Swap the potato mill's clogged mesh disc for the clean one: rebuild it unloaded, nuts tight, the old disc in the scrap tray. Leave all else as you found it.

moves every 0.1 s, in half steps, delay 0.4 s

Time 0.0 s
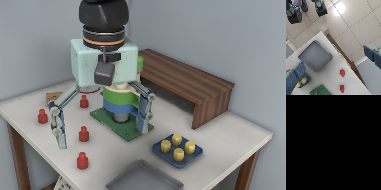C528 R488581364499600500407500463138e556497310

hold
R500496500
R500482500e500482500
R500466500e500464500
R500454500e500456500
R500448500e500458498
R500452500e500458500
R500456500e500458500
R500462500e500460500
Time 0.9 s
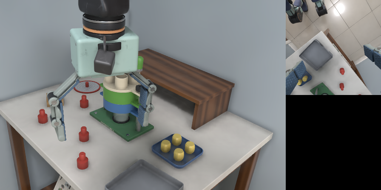C528 R488576364499600500407500463138e556494310

R498462500e500460500
R500464500e500460502
R502474500e500460502
hold
R500498500
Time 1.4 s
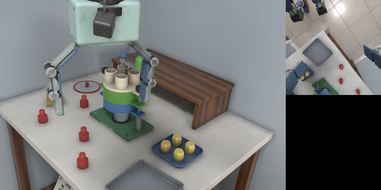C528 R488563364499600500407500463138e556482310

hold
hold
hold
hold
B500501498
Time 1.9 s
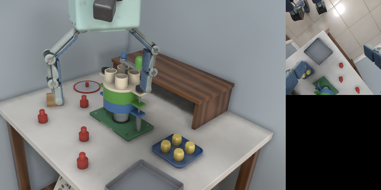C528 R488559364500600500407500463138e556475310

B499504494
B497507490
B496510486
B496513482
B495516478
B494518475
B494520471
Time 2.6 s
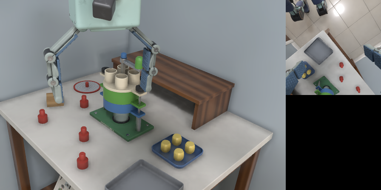C528 R488559365499600500407500464138e555475309

B493523467
B492525465
B491528461
B491530458
B491532455
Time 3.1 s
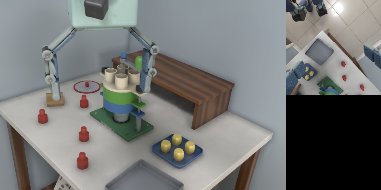C528 R487559366499600500404500474138e547475303

B491533453
B490535450
B489537448
B489537448
B489538446
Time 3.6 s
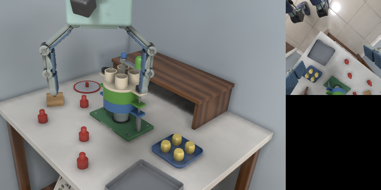C528 R486559367499600500401500487138e538475298

B489539445
B488540444
B488540444
B489540444
B489540444
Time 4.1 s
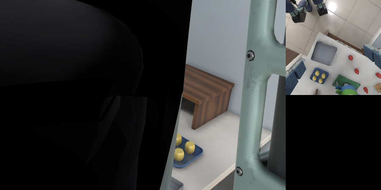C528 R485559370500600501400499507138e522475292

B489540444
B488539444
B488539444
B489538446
B489538447
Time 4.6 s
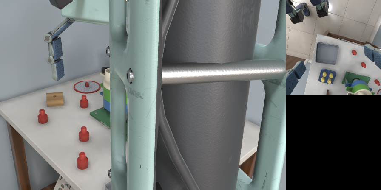C528 R484559374500600501405500530138e500475289

B490536449
B490534452
B490532455
B490531456
B491529459
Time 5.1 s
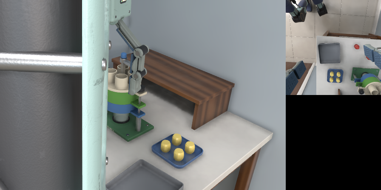C528 R484559377500600501412500547138e486475290

B492527462
B493525465
B493522468
B494519472
B494517475
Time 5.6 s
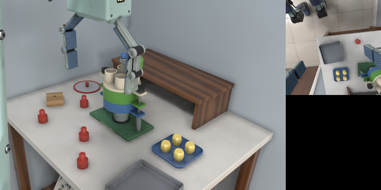C528 R484559379500600501421500562138e472475293

B495515480
B496512484
B497509488
B498506491
hold
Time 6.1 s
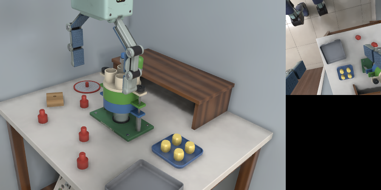C528 R485559381500600501429500570138e463475297

B500501499
B501503500
B501506500
B501509500
B502512500
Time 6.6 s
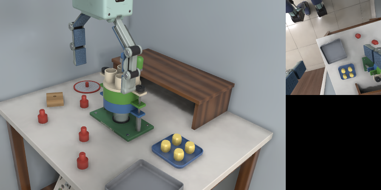C528 R485559381500600501432500573138e459475298

B503515500
B503518500
B503520500
B503523500
B504525500
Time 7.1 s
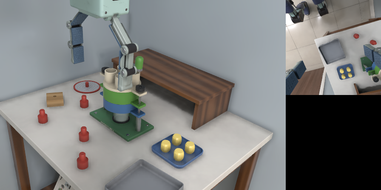C528 R483559385500600501432500573138e456475303

B505528500
B505530500
B505531499
B505533499
B506535500
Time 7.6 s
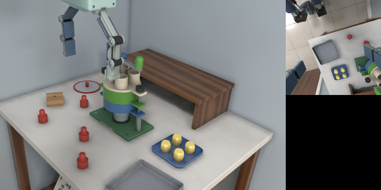C528 R477559394500600501432500573138e451475311

B506536500
B506538500
B506538500
B506538500
B507539500
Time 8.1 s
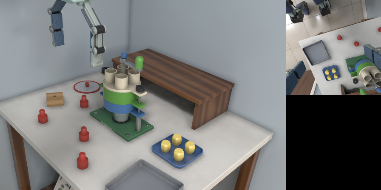C528 R467559409500600501432500573138e441475326

B507540500
B506539500
B506539500
B506538500
B506538500
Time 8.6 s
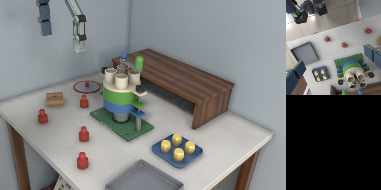C528 R456559426500600501432500573138e429475344

B506537499
B506535499
B506534500
B505533500
B505531500
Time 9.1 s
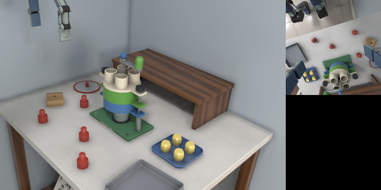C528 R443559446500600501432500573138e415475365

B505529500
B504527500
B504524500
B503521500
B503519500
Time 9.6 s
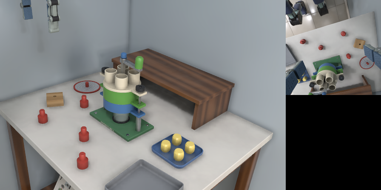C528 R434559460500600501432500574138e407475377

B503517500
R500500500 B503514500
B502510500
B501507500
B500505500
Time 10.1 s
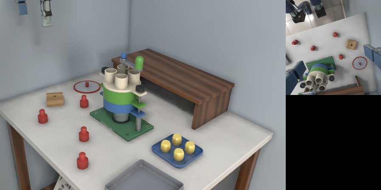C528 R426559471500600501432500574138e399475389

hold
hold
hold
R530508494
R562516487
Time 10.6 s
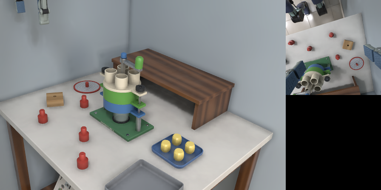C528 R424559475500600501432500574138e397475392

R592524481
R607528476500502500500
R616530474
R616530476500502500500
R618530474
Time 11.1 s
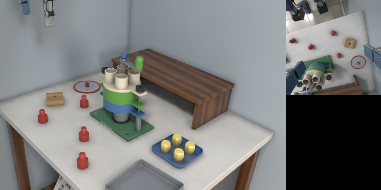C528 R430561474500600500432500573138e398475393

R618530474500502498500
R607528476500502498500
R599526478
R579520484
R555514489
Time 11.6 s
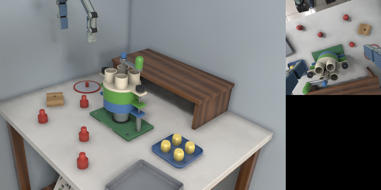C528 R464569466499600500433499574138e412479402

R530506494
hold
hold
hold
hold
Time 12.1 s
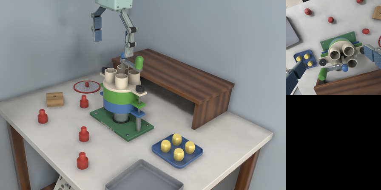C528 R486575462499600500434499575138e422483406

R500500500500502500500
R502490500500512500460
R506470501500530500460
R520454502500550500460
R540448502498568500460
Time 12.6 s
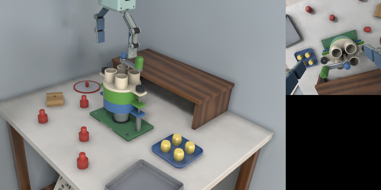C528 R486575462500600500434500575138e421483406

R561464503498580500460
R573494505500582500460
R565526504500584500460
R538558502500580500469
R514568501500560498500
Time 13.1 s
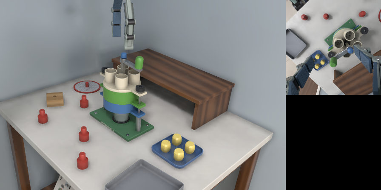C528 R492565462500600500472500596095e423484408

R502564500500528498500
R500546500
R500522500
R500504500500500500500
hold
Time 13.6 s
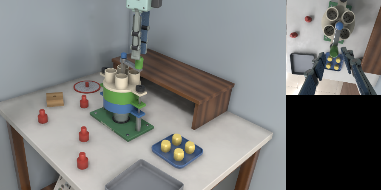C528 R503576463500600500537500593042e431491416

hold
R512500513500500500492
R523500527
R525502536
R520502539
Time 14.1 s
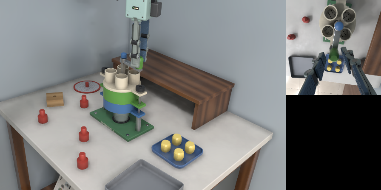C528 R503580463500600500538500593042e431492417

R514500542
R509500543
R503500544
R499500541
R499502524
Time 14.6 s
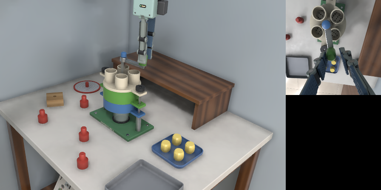C528 R509580471499600500538501593034e436498422

R500500508
hold
hold
R500478500
R503456497500506500500
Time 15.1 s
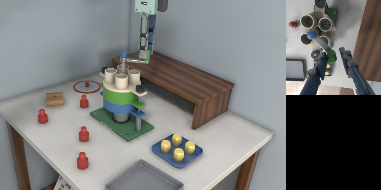C528 R509580480500600500538501593034e439504428

R512456484500540498500
R521474470500578500508
R525496458500594500500
R525514452500598500500
R506522452500598500500
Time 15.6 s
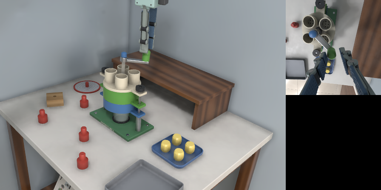C528 R510574479500600500543500590034e439503427

R485524454498596500500
R470528461498596500500
R463534472498596500500
R470544479498596500500
R479554485498598500500
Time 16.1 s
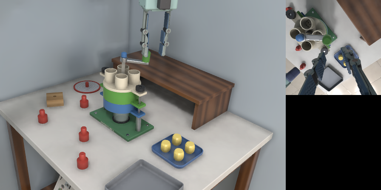C528 R513576467500600500599500516042e436499425

R488558491498598500500
R495560497498590500500
R498558500500556500500
R500554500
R500534498
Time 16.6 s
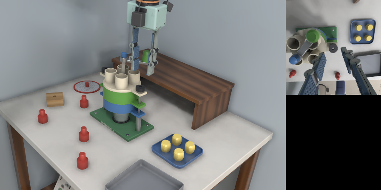C528 R506588461500600500579500438042e429496426

hold
hold
hold
R500506502498514498497
R502510502498524498473e492510519
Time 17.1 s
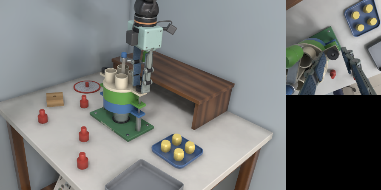C528 R506600461499600500553501415042e429500432

R502508502500518500500e495510515
hold
hold
hold
hold
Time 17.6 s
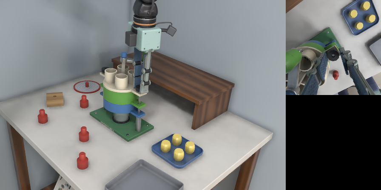C528 R506601461500600500544500410029e428501433

R500502500500452500500
R500502500500404500500
R500502500500384502500
R500502500500384502500
R500502500500382502500
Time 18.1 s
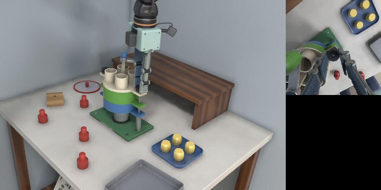C528 R506601461500600500547500412028e428501434

R500502500502382502500
R500502500502384502500
R500502500500384502500
R502502500500384502500
R502502500500382502500
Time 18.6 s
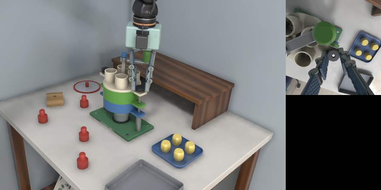C528 R506601461501600500600499499028e432498428

R502502500499384504500
R502502500499384504500
R502502500500384502500
R502502500500384502500
R502502500500382502500
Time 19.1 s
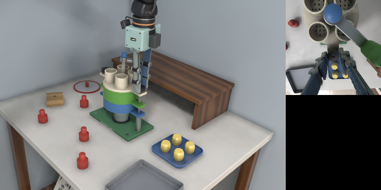C528 R506601461501600500546499589028e436496421

R502502502500384502500
R502502502500386502500
R502502502502384502500
R502502502502382502500
R502502502502382502500
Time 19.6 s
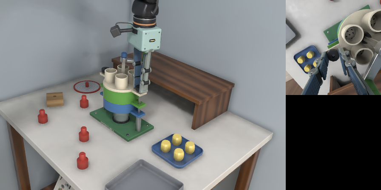C528 R506601461500600500434501575028e441496413

R502502502502384502500
R500502502502384502500
R500502502502382502500
R500502502500382502500
R500502502499384504500
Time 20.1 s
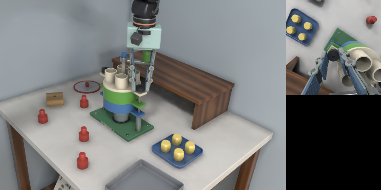C528 R506601461501600499401501488028e445497409

R500502502499382504500
R500502502500384502500
R500502502500384502500
R500502502500384502500
R500502502500390502500
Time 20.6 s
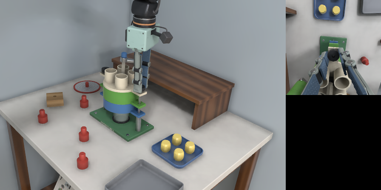C528 R506601461501600500466500406028e449498403

R500502502500430502500
hold
hold
hold
R500502502500500500512
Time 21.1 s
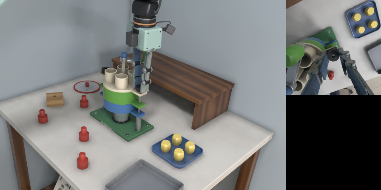C528 R506601461501600500563499422028e455501397

hold
hold
R500500498
R500500498500528500500
R500500498500572500500
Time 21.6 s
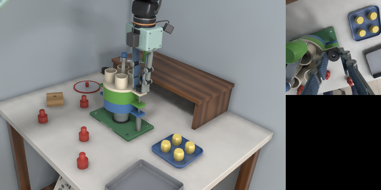C528 R506601462501600500567499425036e455502396

R500500500500604500500
R500500502500614500500
R500500500500616500500
R500500500500614500500
R500500500498616500500
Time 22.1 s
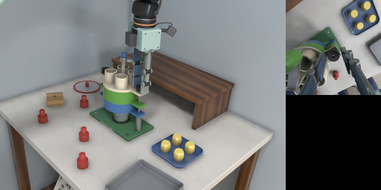C528 R506601461500600500537500407040e454501398

R500500500498616500500
R500500500498614498500
R498500498498616498500
R500500500500616500500
R500500500500616500500
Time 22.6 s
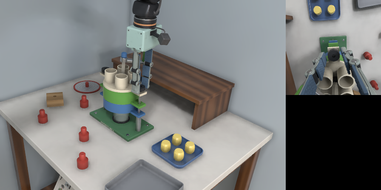C528 R506601462500600500435500424040e449498404

R500500500500616500500
R500500500498614498500
R500500500498616500500
R500500500500616500500
R500500500500616498500
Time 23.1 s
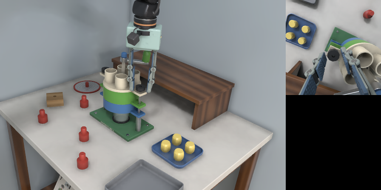C528 R506601461500600500405500532040e443496411

R500500500498614498500
R500500500500614500500
R500500500500616500500e490502516
R500500500500614500500
R500500500498616500500
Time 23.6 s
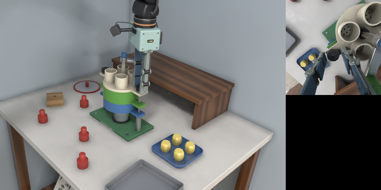C528 R506601461500600500473500596040e439496416

R500500500498618500500
R500500500500614498500
R500500500500614498500
R500500500498616500500
R500500500498614500500
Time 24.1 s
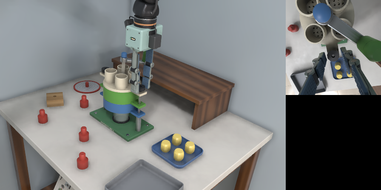C528 R506601462500600500580501560040e435497423

R500500500500614498500
R500500500500614498500
R500500500498616500500
R500500500498590500475
R500500500500544500500
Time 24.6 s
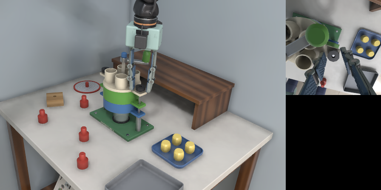C528 R506601461500600500595500468040e431499428

hold
hold
hold
hold
hold
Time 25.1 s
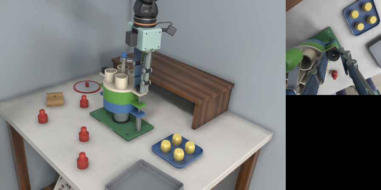C528 R506601461500600500549500413030e428501434

hold
R500500500500452500500
R500500500500404500500
R500500500500388500500
R500500500500386500500
R500500500500386502500
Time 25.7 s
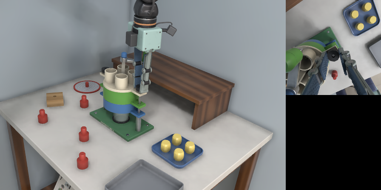C528 R506601461500600500553500415029e429501433

R500500500502386502500
R500500500502386502500
R500500500502384502500
R500500500500384502500
R502500500500384502500
